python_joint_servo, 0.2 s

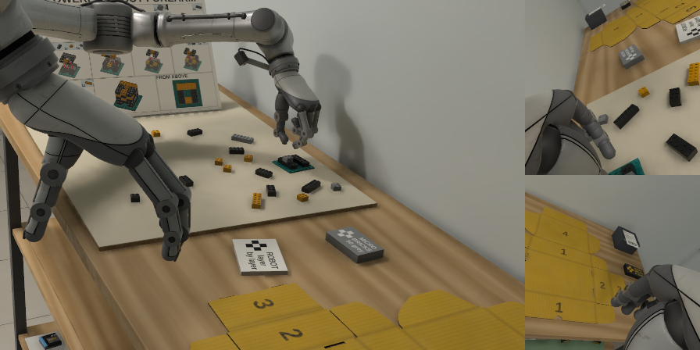R joints 60 110 -47 117 -86 60 -148, 493 -400 280, 0 0 -100, 100 0 0, 104, tips 9 -10 133, 25 112 135, 7 113 135, -11 113 131. L joints 44 63 -29 75 100 -70 -41, 696 448 59, -2 -11 -99, -64 77 -7, 10, tips 17 -32 122, 18 -70 124, 7 -47 80, -11 -43 71. Torso joints 670. Base. Camera 619 -997 598, 2 92 -39, 100 2 8
right.servo_j([1.047, 1.921, -0.824, 2.050, -1.503, 1.056, -2.581])
right.gripper.move(0.104)
right.move_thumb(0.009, -0.010, 0.133)
right.move_index(0.025, 0.112, 0.135)
right.move_middle(0.007, 0.113, 0.135)
right.move_ring(-0.011, 0.113, 0.131)
left.servo_j([0.760, 1.092, -0.502, 1.301, 1.747, -1.222, -0.708])
left.gripper.move(0.010)
left.move_thumb(0.017, -0.032, 0.122)
left.move_index(0.018, -0.070, 0.124)
left.move_middle(0.007, -0.047, 0.080)
left.move_ring(-0.011, -0.043, 0.071)
torso.move(0.670)
base.move(0.000, 0.000, 0.000)

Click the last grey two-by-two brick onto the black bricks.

right.servo_j([1.046, 1.920, -0.825, 2.049, -1.503, 1.055, -2.582])
left.servo_j([0.802, 1.058, -0.522, 1.277, 1.718, -1.228, -0.709])
left.gripper.move(0.013)
left.move_thumb(0.016, -0.030, 0.122)
left.move_index(0.017, -0.071, 0.124)
